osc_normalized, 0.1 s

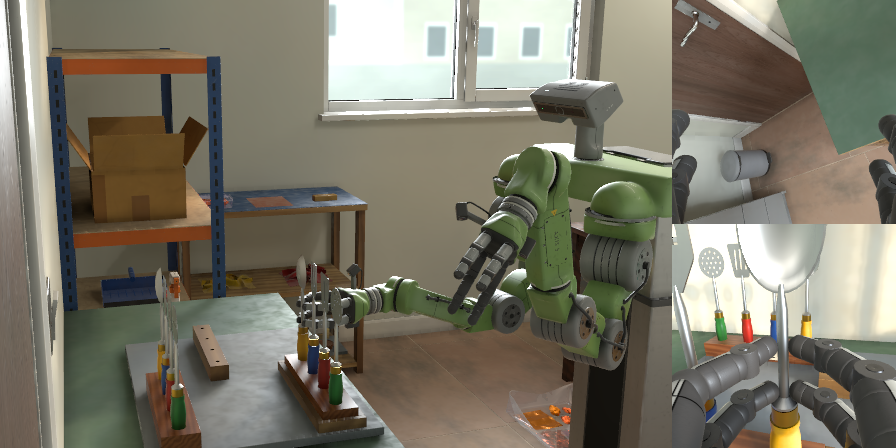R 659 -64 159, 97 24 0, 24 -97 0, 7, tips 19 -12 147, 18 11 147, -18 11 147, -18 -12 147. L 543 469 351, 66 33 -68, -29 -72 -63, 126, tips 18 74 147, 18 -74 147, -18 -74 147, -18 74 147. Base. Camera 1104 1589 745, -29 -93 -22, -96 29 1

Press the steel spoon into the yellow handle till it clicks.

[0.000, 0.000, 0.000, 0.000, 0.000, 0.000, 0.81, 0.000, -0.005, 0.006, 0.000, 0.013, 0.001, 0.000, 0.014, 0.002, 0.000, -0.015, 0.002, 0.000, 0.000, 0.000, 0.000, 0.000, 0.000, -1.00, 0.000, 0.000, 0.000, 0.000, 0.000, 0.000, 0.000, 0.000, 0.000, 0.000, 0.000, 0.000, 0.000, 0.000, 0.000]
